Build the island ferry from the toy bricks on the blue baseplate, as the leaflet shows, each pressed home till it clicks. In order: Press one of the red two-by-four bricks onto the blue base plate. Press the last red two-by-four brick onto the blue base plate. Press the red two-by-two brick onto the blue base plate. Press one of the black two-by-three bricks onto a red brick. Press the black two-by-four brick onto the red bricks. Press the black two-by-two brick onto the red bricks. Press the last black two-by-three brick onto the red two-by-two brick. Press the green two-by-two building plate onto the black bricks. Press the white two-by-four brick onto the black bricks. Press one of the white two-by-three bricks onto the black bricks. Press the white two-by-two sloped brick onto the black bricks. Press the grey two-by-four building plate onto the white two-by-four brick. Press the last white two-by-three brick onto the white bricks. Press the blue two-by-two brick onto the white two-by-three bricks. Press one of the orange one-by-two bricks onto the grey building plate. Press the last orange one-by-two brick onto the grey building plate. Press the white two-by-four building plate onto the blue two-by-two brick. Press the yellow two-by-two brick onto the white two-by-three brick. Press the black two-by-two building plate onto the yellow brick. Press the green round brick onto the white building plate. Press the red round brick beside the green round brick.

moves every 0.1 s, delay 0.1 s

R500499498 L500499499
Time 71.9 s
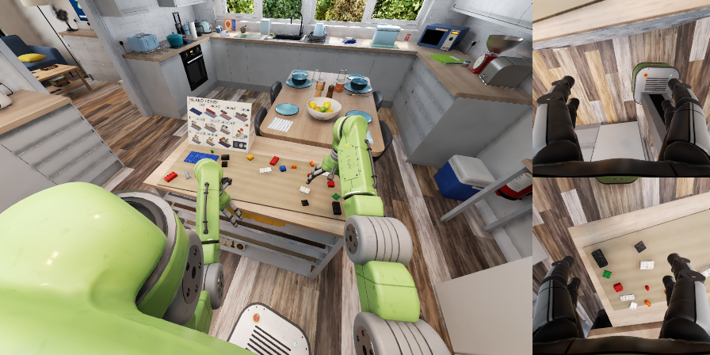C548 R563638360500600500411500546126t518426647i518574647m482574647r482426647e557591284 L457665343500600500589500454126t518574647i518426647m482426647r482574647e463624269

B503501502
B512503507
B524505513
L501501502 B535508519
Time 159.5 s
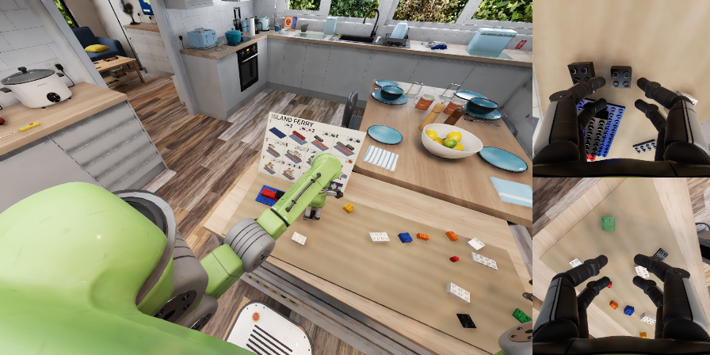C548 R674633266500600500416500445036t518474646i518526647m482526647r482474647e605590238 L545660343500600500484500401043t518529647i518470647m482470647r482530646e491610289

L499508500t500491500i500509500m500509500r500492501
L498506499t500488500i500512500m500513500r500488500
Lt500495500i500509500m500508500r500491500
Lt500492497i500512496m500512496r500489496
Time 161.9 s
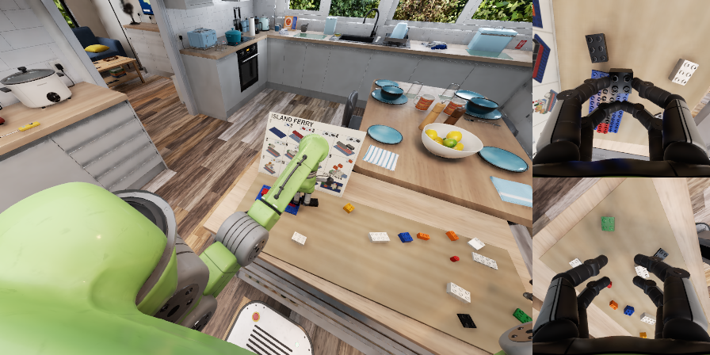C548 R674633266500600500416500445036t518474646i518526647m482526647r482474647e605590238 L533645350501600501477501403025t518520646i518478647m482495642r482506641e486604292

L452498527500508500500t500479492m500513494r500488494
L456504525500508500500
L461508522500507501500
L469513517500505501500i500529487m500512493
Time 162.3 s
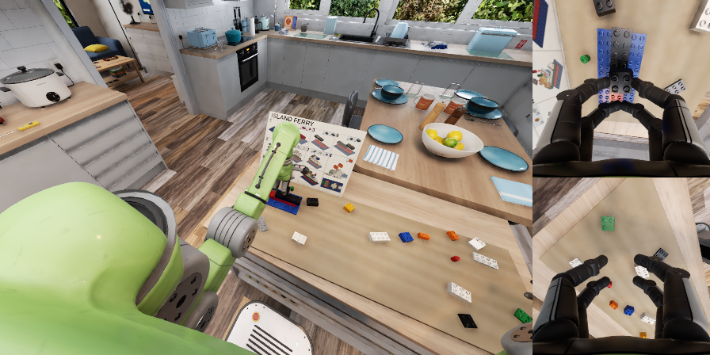C548 R674632266500600500416500445036t518474646i518526647m482526647r482474647e605589238 L515643361501600500466500406025t518520647i518478647m482495642r482506641e480605296

L477515513500504500500t500480492i500529488m500511494r500489495
L485516508t500481492i500528488m500510494r500490495
L491515504i500527489m500510495
L496513501t500482493m500509495r500491496
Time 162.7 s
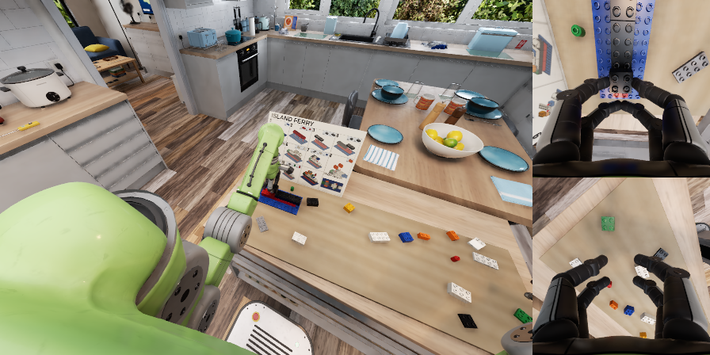C548 R674632266500600500416500445036t518474646i518526647m482526647r482474647e605589238 L505650367501600499460500408025t518520647i518478647m482495642r482506642e477610299

L498511500
hold
L500505499
hold
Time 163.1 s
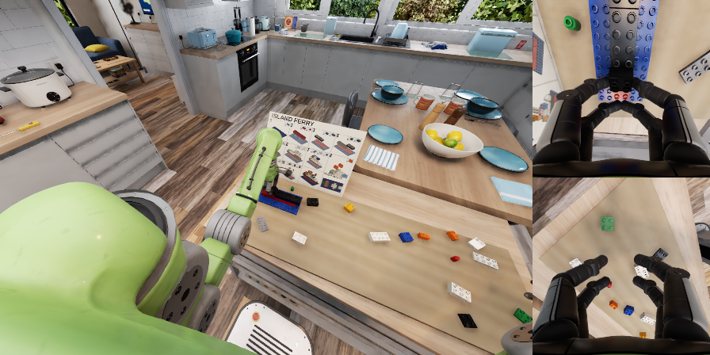C548 R674632266500600500416500445036t518474646i518526647m482526647r482474647e605589238 L504653368501600500460500408025t518520647i518478646m482495642r482506642e477611299

hold
hold
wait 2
L501499498
L503496497
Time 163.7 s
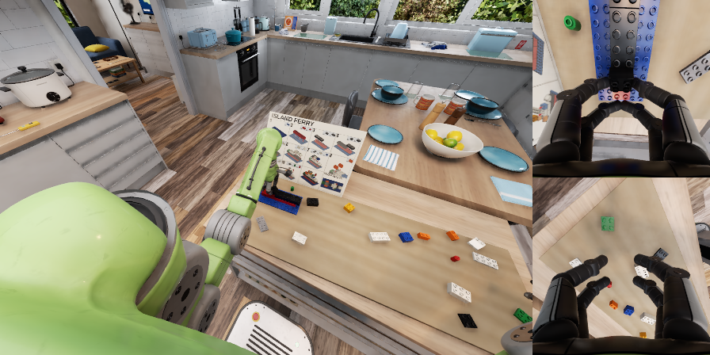C548 R674632266500600500416500445036t518474646i518526647m482526647r482474647e605589238 L504653368501600500460500408025t518520647i518478646m482495642r482506642e477611299

L507490493
L512484489
L519479483
L525478478
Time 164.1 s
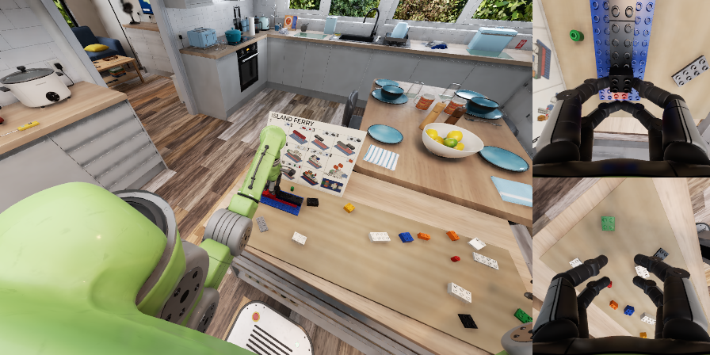C548 R674632266500600500416500445036t518474646i518526647m482526647r482474647e605589238 L509647364500600500461500408025t518520647i518478647m482495642r482506642e478607296

L532481473
L538485470
L542495467
L544504465
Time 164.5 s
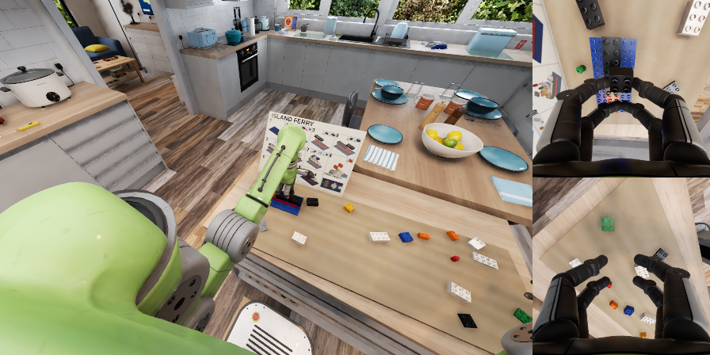C548 R674632266500600500416500445036t518474646i518526647m482526647r482474647e605589238 L522642354500600500461500408025t518520647i518478647m482495642r482506642e481603293

L543514465
L539520468
L533526473
L527528478
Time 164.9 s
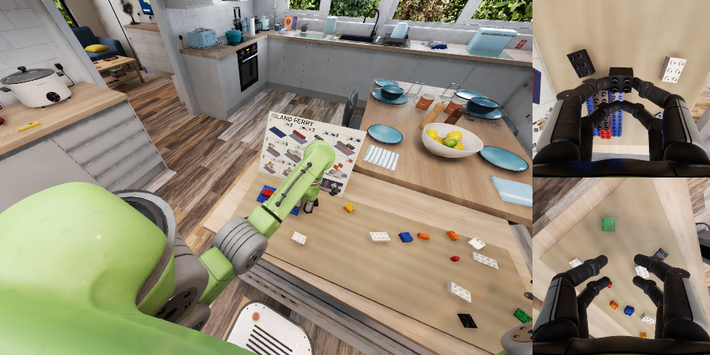C548 R674632266500600500416500445036t518474646i518526647m482526647r482474647e605589238 L541650339499600500461500408025t518520647i518478647m482495642r482506642e487605287

L519526484
L513523489
L506517494
L502512497
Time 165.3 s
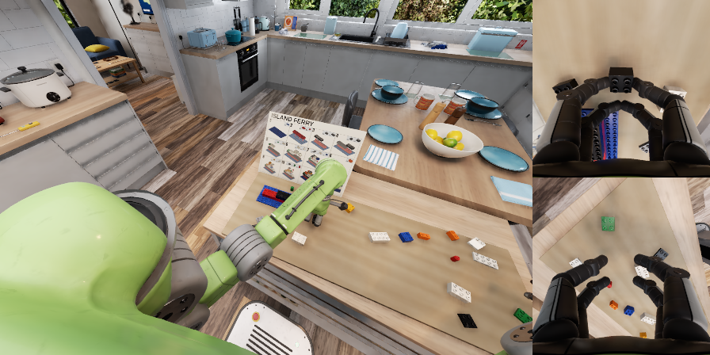C548 R674632266500600500416500445036t518474646i518526647m482526647r482474647e605589238 L547659334500600500461500408025t518520647i518478647m482495642r482506642e489609285

L498506499
L498502499
hold
hold
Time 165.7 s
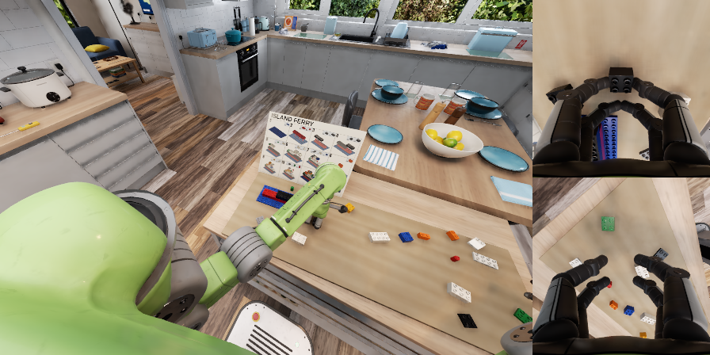C548 R674632266500600500416500445036t518474646i518526647m482526647r482474647e605589238 L548661334500600500461500408025t518520647i518478647m482495642r482506642e489611285

Lt500491497i500514496m500505498r500496498
Lt500499500i500501500m500501500r500499500
Lt500501500i500499500m500499500r500501500
Lt500501500i500499500m500498500r500501500
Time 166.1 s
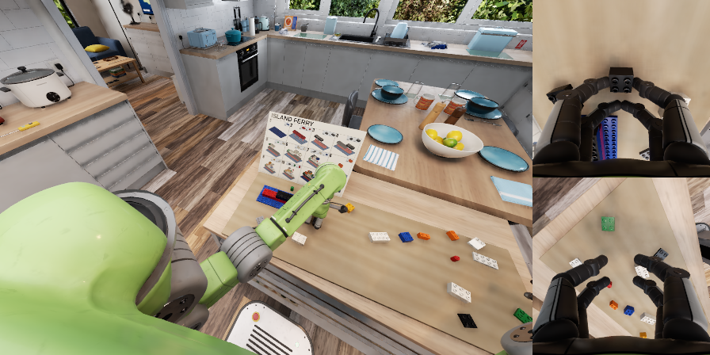C548 R674632266500600500416500445036t518474646i518526647m482526647r482474647e605589238 L548661334500600500461500408028t518521647i518477647m482494642r482507642e489611285

Lt500502500i500499500m500498500r500502500
Lt500502500i500498500m500498500r500503500
Lt500508499i500492499m500485502r500514502
Li500492499m500482503r500518503
Li500495500m500483503r500516503
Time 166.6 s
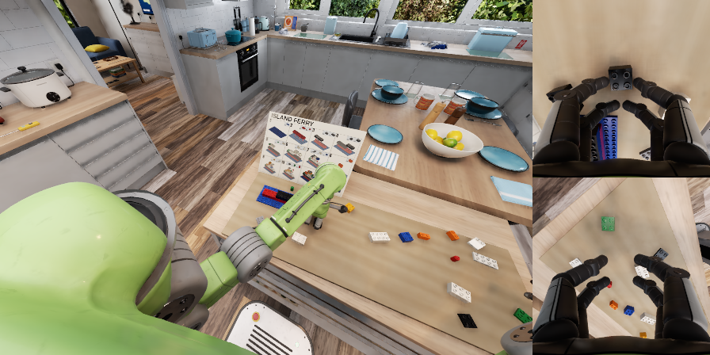C548 R674632266500600500416500445036t518474646i518526647m482526647r482474647e605589238 L548661334500600500461500408036t518526647i518474647m482488643r482512643e489611285

Lt500501500i500499500m500490502r500510502
Li500501500
Lm500497501r500503501
hold
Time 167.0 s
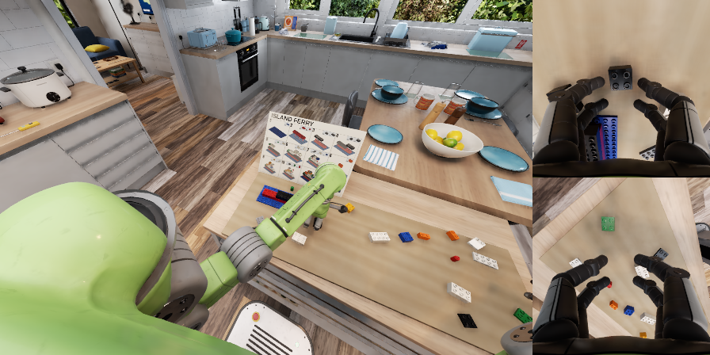C548 R674632266500600500416500445036t518474646i518526647m482526647r482474647e605589238 L548661334500600500461500408044t518530646i518469646m482470647r482530647e489611285

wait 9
L499499500
L499497500
L499494500
L498491499
L498490499
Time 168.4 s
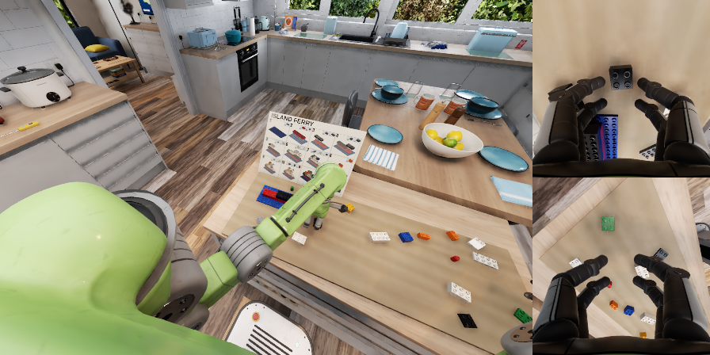C548 R674632266500600500416500445036t518474646i518526647m482526647r482474647e605589238 L548659334500600500461500408044t518530646i518469646m482470647r482530647e489610285

L498490499
L499489500e503498502
Re501500501 L499491500e503501503
Re501499501 L499494500e503502502
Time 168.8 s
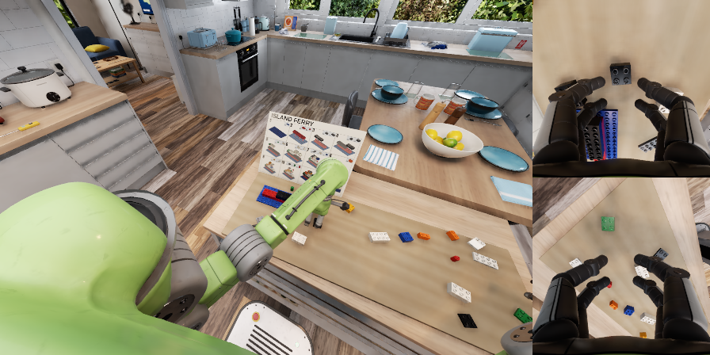C548 R674632266500600500416500445036t518474646i518526647m482526647r482474647e605589238 L548655334501600500461500408044t518530646i518470646m482470647r482530647e490608285

hold
hold
L498500499
hold
hold
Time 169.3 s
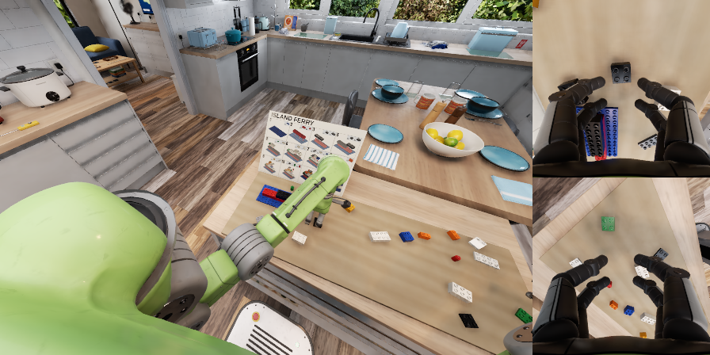C548 R674631266500600500416500445036t518474646i518526647m482526647r482474647e605588238 L548654334500600500461500408044t518530646i518469646m482470647r482530647e490608285

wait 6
L499500499500498500500
L500500499501496500500
L500503498501493500500
L500506497500493500500
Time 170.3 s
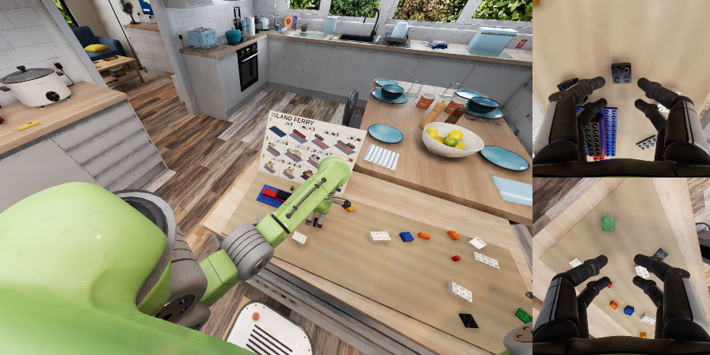C548 R674631266500600500416500445036t518474646i518526647m482526647r482474647e605588238 L548654334500600501464501407044t518530646i518469646m482470647r482530647e490608285

L500509498500495500500
L499510499
L499511499500499500500
L499511499t500497500i500503500m500503500r500497500
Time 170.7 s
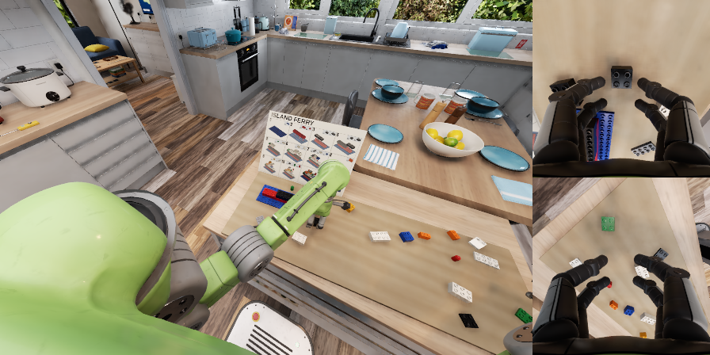C548 R674631266500600500416500445036t518474646i518526647m482526647r482474647e605588238 L548658333500600500470500405044t518530646i518470646m482470647r482530647e490610285

L499508500t500492500i500508500m500509500r500491500
L499504500t500488500i500512500m500512500r500488500
Lt500489500i500512500m500511500r500489500
L498500499t500498500i500501500m500506500r500494500
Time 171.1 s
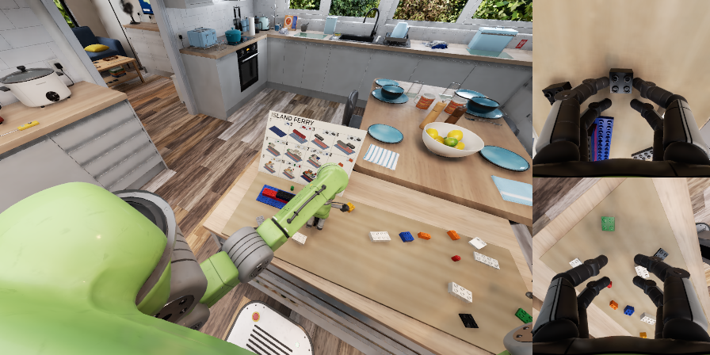C548 R674631266500600500416500445036t518474646i518526647m482526647r482474647e605588238 L548661334500600500470500405028t518521647i518477647m482480647r482520647e490611285

Lt500494497i500508497m500507497r500494497
Lt500484493i500523490m500519491r500481491
Lt500476489i500535483m500528484r500472484
Lt500475489i500536482m500524486r500476486
